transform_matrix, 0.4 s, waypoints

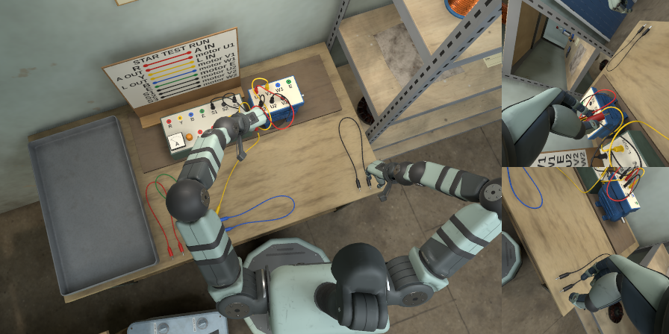R 382 -257 972, -29 -16 -94, 80 49 -33, 17, tips 12 19 104, 13 60 105, 6 36 62, -8 34 55. L 566 133 1091, 21 4 -98, -45 89 -6, 2, tips 14 -28 104, 13 -48 106, 5 -38 52, -8 -36 47. Base. Camera 142 170 2268, 24 -1 -97, -6 -100 0
right matrix: -0.520 0.803 -0.291 0.382 0.854 0.493 -0.164 -0.257 0.012 -0.334 -0.943 0.972; gripper: 0.017; thumb: 0.012 0.019 0.104; index: 0.013 0.060 0.105; middle: 0.006 0.036 0.062; ring: -0.008 0.034 0.055
left matrix: -0.867 -0.450 0.212 0.566 -0.452 0.891 0.041 0.133 -0.207 -0.060 -0.976 1.091; gripper: 0.002; thumb: 0.014 -0.028 0.104; index: 0.013 -0.048 0.106; middle: 0.005 -0.038 0.052; ring: -0.008 -0.036 0.047
base: 0.000 0.000 0.000

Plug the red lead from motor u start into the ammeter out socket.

right matrix: -0.520 0.803 -0.292 0.382 0.854 0.493 -0.165 -0.257 0.011 -0.335 -0.942 0.971; gripper: 0.016
left matrix: -0.797 -0.408 0.446 0.609 -0.375 0.912 0.165 0.240 -0.474 -0.035 -0.880 1.072; gripper: 0.000; thumb: 0.015 -0.039 0.101; index: 0.015 -0.037 0.102; ring: -0.008 -0.035 0.047
